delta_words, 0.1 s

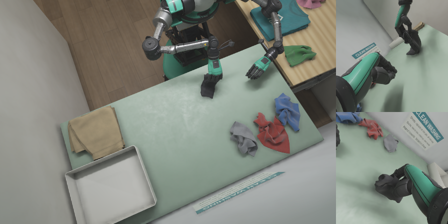R 259 1092 547, 1 100 -3, 23 -3 -97, 8, tips 16 40 122, 21 63 125, 4 62 125, -13 59 122, -28 58 109. L 475 1129 574, -41 82 -39, 60 57 57, 0, tips 12 -43 123, 22 -50 125, 3 -51 125, -12 -50 122, -27 -53 109. Base. Camera 1206, -2 96 29, 100 2 0

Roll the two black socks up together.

R left 5 down 19 away 17 tipaway 1 tipleft 1 close 8t503527486i499480492m500490496r500497499l500500500 L right 0t500498500i500501500m500500500r500500500l500500500
